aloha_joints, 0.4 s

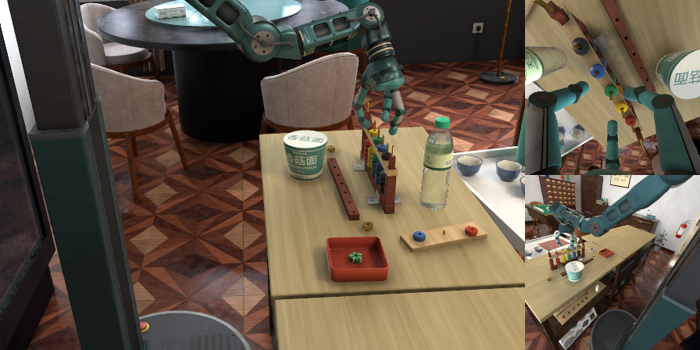R joints -10 39 63 -38 -90 -111, 599 23 968, -4 0 -100, -45 90 2, 67, tips 0 -48 153, 24 14 153, -42 25 152. Torso joints 793. Base. Camera 222 -1224 1492, 6 89 -46, 100 -9 -4
[-0.173, 0.674, 1.093, -0.658, -1.572, -1.940, 0.45, 0.000, -0.048, 0.153, 0.024, 0.014, 0.153, -0.042, 0.025, 0.152, 0.793, 0.000, 0.000, 0.000]

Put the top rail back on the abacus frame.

[-0.173, 0.679, 1.132, -0.659, -1.610, -1.969, 0.45, 0.000, -0.048, 0.153, 0.024, 0.013, 0.153, -0.043, 0.024, 0.153, 0.793, 0.000, 0.000, 0.000]
